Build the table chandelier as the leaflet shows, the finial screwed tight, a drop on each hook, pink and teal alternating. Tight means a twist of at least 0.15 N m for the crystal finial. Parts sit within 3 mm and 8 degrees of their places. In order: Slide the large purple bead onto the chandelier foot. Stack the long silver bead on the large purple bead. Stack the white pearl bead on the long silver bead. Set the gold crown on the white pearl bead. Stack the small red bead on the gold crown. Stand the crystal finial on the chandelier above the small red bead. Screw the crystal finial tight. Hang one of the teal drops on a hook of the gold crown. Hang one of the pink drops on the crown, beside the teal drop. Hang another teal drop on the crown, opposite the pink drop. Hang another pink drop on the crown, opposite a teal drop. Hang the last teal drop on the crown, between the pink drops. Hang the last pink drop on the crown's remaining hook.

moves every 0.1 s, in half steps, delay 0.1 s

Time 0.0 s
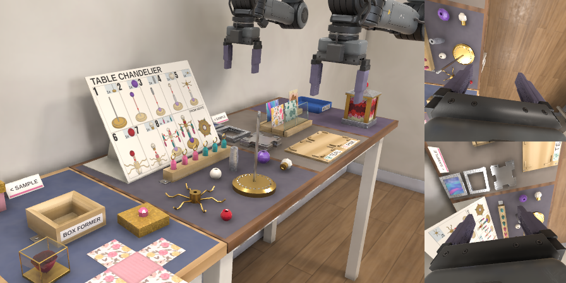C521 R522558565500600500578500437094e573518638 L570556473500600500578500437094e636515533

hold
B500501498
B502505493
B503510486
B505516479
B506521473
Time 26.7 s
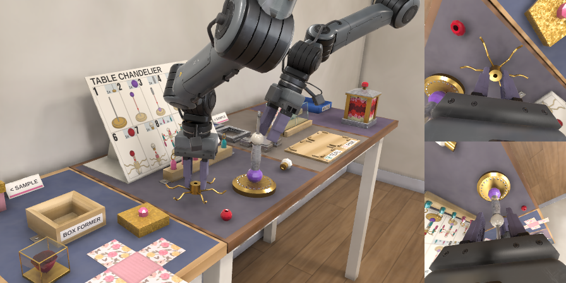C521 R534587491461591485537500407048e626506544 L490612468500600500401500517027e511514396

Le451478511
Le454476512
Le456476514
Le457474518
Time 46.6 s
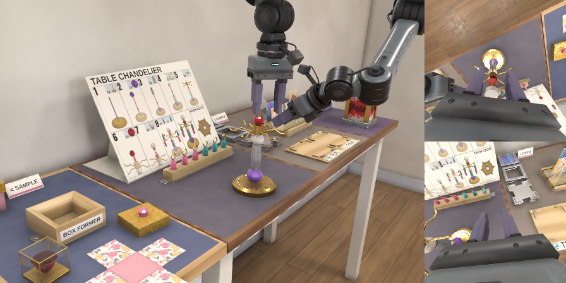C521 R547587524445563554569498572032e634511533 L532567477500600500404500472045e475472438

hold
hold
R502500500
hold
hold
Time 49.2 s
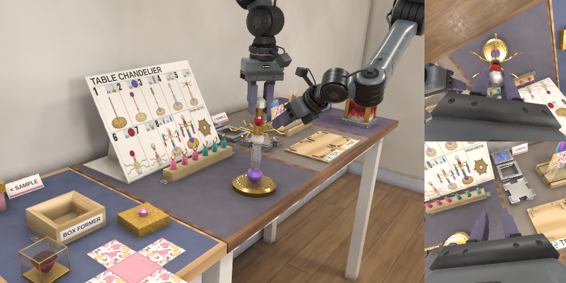C521 R548589526448565556572498569032e633511532 L528570489500600500402500480029e478472443

L500502500500608500500
L500502500500608500500
L500502500500610500500e502462526
L498502500500610500500
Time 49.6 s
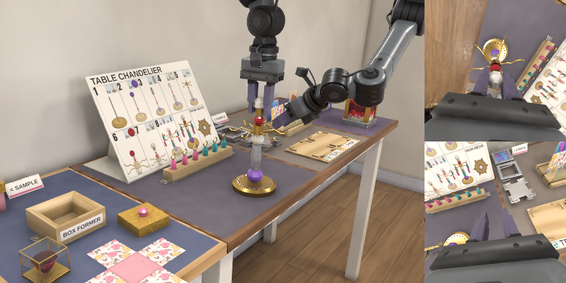C521 R548589526448565556572498569032e633511532 L529570489500600500418500557029e478466448

L498502500500610500500
L498502500500608500500e508462529
L498502500500608500500
L496502501500610500500e505478515
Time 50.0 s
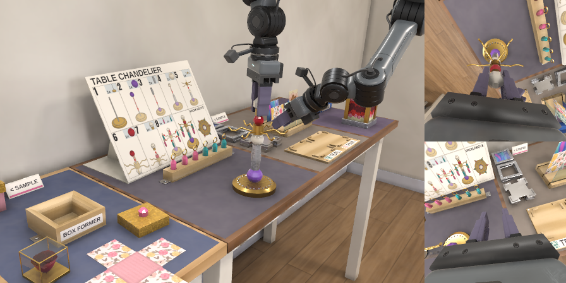C521 R548589526448565556572498569032e633511532 L529570488500600500486500599029e480457454

L496502501500610500500e504490507
L497502503500608500500e500496502
L497502503500608500500e499506496
L498502502500608500500e500502500
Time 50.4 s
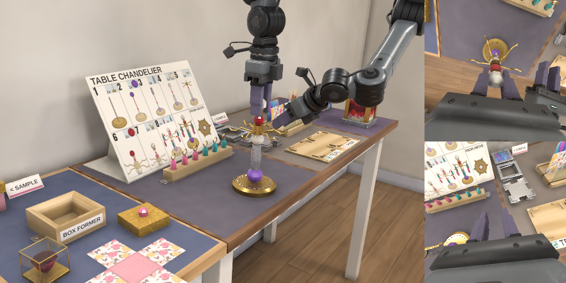C521 R548589526448565556572498569032e633511532 L529570488500600500563500577029e480454457

L498502502500610500500e500498502
L499502504500610500500e500504498
L499502504500608500500e502500502
L499502504500608500500e503500503
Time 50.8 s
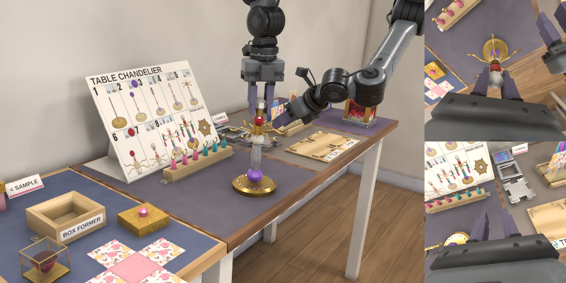C521 R548589526448565556572498569032e633511532 L528570488500600500600500506029e480454456

L499502504500610500500e500506498
L501502504500608500500e502502502
L501502504500608500500e503498503
L501502504500610500500e502506500
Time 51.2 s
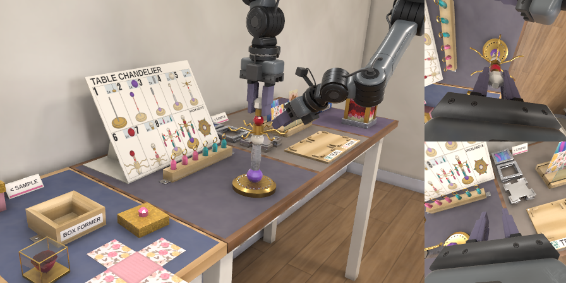C521 R547589526448565556572498569032e633511532 L528570488500600500572500431029e480454456

L501502504500610500500e502502502
L503502503500608500500e503496505
L503502503500608500500
L502502502500602500515
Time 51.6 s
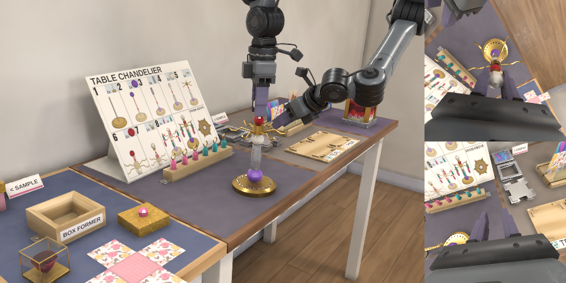C521 R547589526448565556572498569032e633511532 L528571488500600500498500400029e481453457

L502502502500564500500
hold
hold
L500500500500500500500
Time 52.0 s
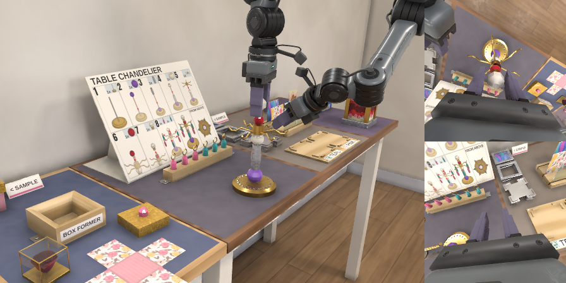C521 R548589527448565556572498569032e633511532 L528571488500600500460500408043e483449460

hold
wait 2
L500500500500456500500
L500500500500414500500
L500500498500398500500
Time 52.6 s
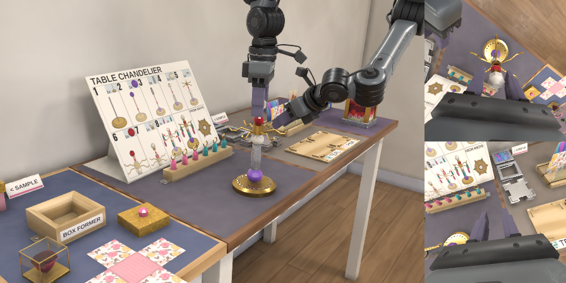C521 R548589527448565556572498569032e633511532 L528571488500600500482500402044e482451459

L500500500500398500500
L500500502500398500500
L500500502500398500500
L500500500500398500500
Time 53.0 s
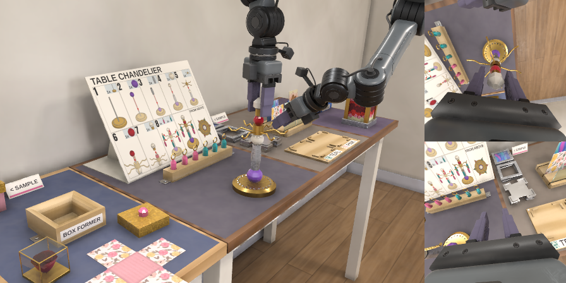C521 R548589527448565556572498569032e633511532 L529571489500600500556500417044e479459453

L500502498498398500500
L500502500498398500500
L500500500500398502500
L500500500500398502500
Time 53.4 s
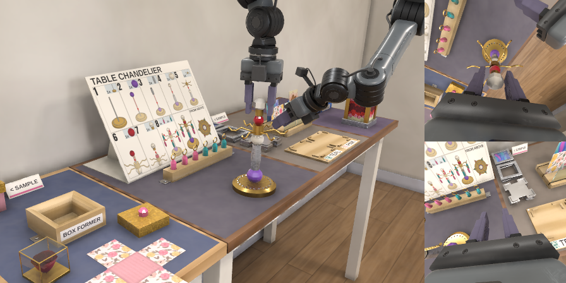C521 R548589527448565556572498569032e633511532 L528571489500600500598499480044e478466447

L500500500500398500500
L500500500500398500500
L500500500500396500500
L500502500500396500500e505514493
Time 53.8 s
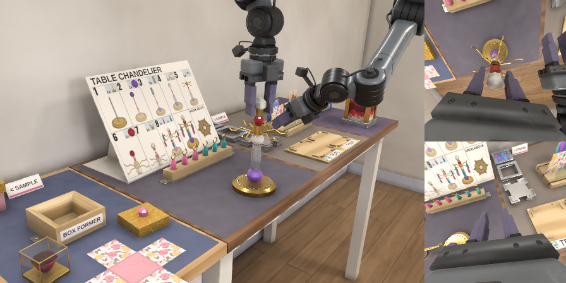C521 R548589527448565556572498569032e633511532 L528571489500600500589500546044e479474442

L500502498498398500500e502502502
L500498502500398500500e499494506
L500498502500398500500e500500500
L500500500500398500500e501498504
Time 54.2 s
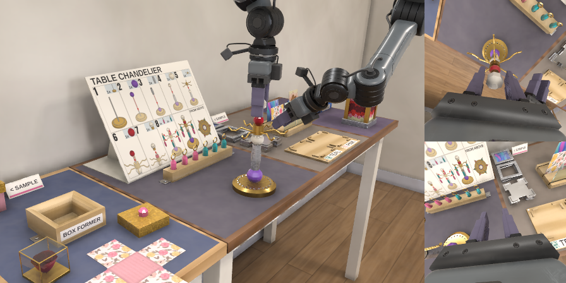C521 R548589527448565556572498569032e633511532 L528571489500600500521500598044e479475441

L500502498498398500500
L500500500498398500500e500498502
L500500500500396500500e500498500
L500498502500398502500e498496502
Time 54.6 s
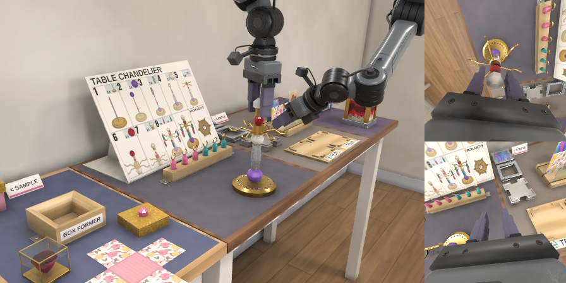C521 R548589527448565556572498569032e633511532 L528571489500600500447500585044e479476441

L502500498500398500500e502504498
L500500500500398500500e500498502
L500502500500396500500e500502498
L500500502500398500500e500498502
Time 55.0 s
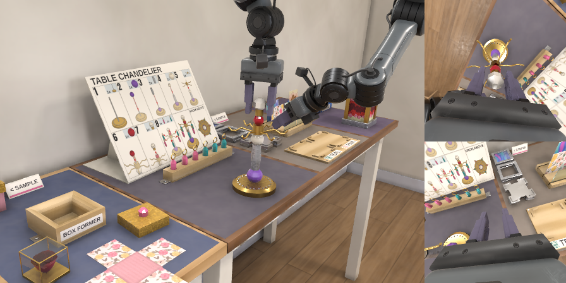C521 R548589526448565556572498569032e633511532 L528571488500600500403500523044e479475441

L500500500500404500480e502504498
L498500500500434500500
L500500498500468500500
hold
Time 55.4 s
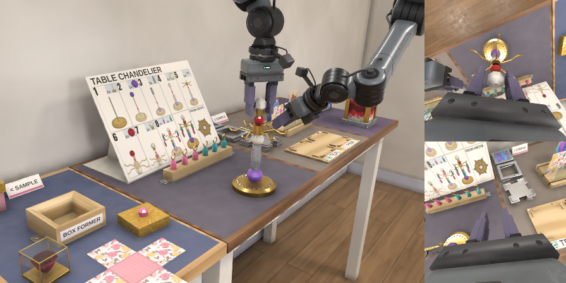C521 R548589526448565556572498569032e633511532 L528571488500600500406500465040e479477440

hold
hold
hold
L500500500500500500493
hold
L500500500500500500504
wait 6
L500500500500544500500
L500500500500586500500e494472520
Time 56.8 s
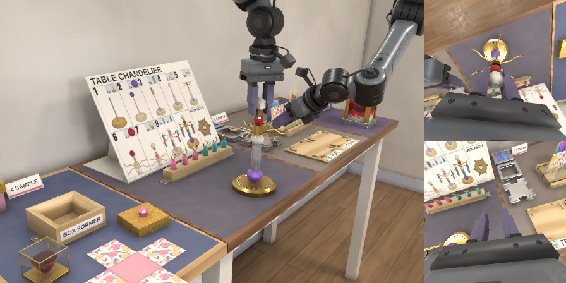C521 R548589527448565556572498569032e633511532 L528571488500600500407500463029e479477440

L500500500500602500500
L500500500500604500500
L500500500500604500500
L500500500500604500500e500464527
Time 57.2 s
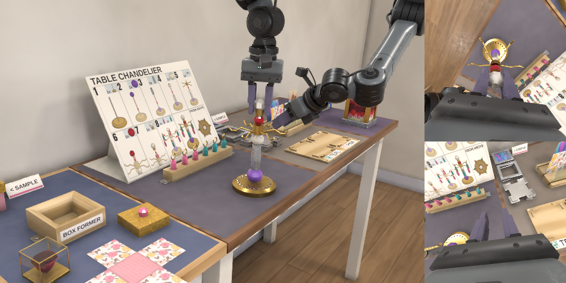C521 R548589527448565556572498569032e633511532 L529571488500600500406500533029e478471444

L498500500500604500500
L498500500500602500500
L498500500500602500500
L498500500500604500500e506462529
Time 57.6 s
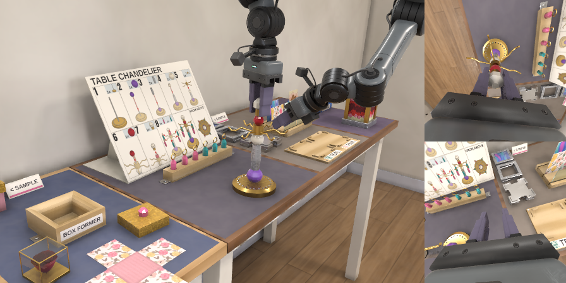C521 R548589526448565556572498569032e633511532 L529571488500600500456500590029e478464449

L498500500500604500500
L498500502500604500500
L498500502500604500500e508476519
L498500502500604500500e507484513
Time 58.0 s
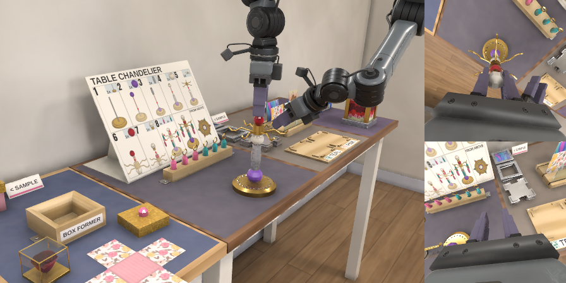C521 R548589526448565556572498569032e633511532 L529571488500600500533500594029e480456455

L498500502500602500500e503498503
L498500502500602500500e500498502
L498500502500604500500e500498502
L499500504500604500500e499508496
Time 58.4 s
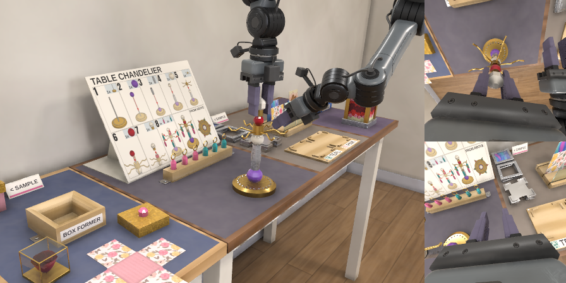C521 R548589526448565556572498569032e633511532 L529571488500600500590500544029e481454457

L499500504500604500500e500504498
L499500504500604500500e500498502
L501500504500604500500e500500500
L501500504500604498500e503496503
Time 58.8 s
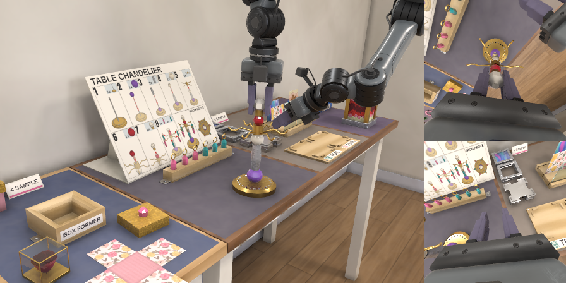C521 R548589526448565556572498569032e633511532 L528571488500600500594500467029e481454457

L501500504500602498500e500496502
L501500504500604498500e497506495
L500500502500604498500e500504498
L502500502500596498516e500504498
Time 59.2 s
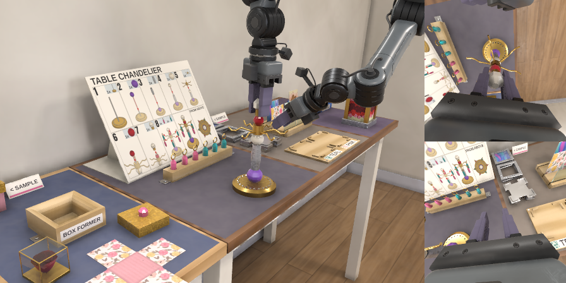C521 R548589526448565556572498569032e633511532 L528571488500600500543500410029e480454457

L502500502500560498500
hold
L502500502500504500500
hold
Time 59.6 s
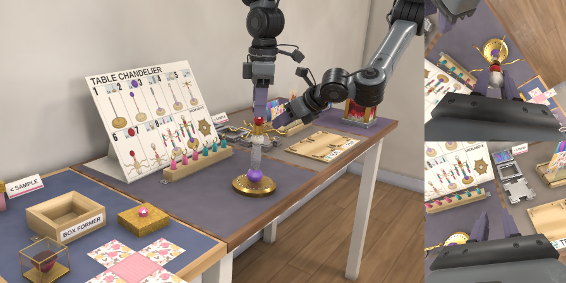C521 R548589526448565556572498569032e633511532 L528571488500600500499500400029e480454457

L500500500
hold
hold
L500500500500456500500
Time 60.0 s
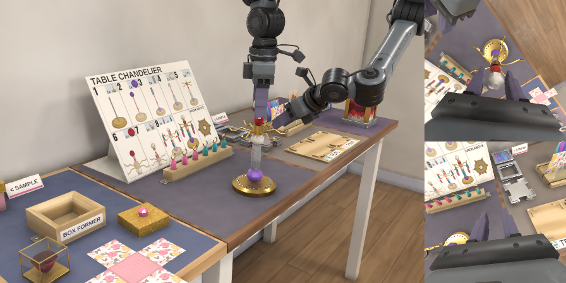C521 R548589527448565556572498569032e633511532 L528571489500600500498500400045e481454457

L500500500500412500500
L500502498500398500500
L500500500500398500500
L500500500500398500500
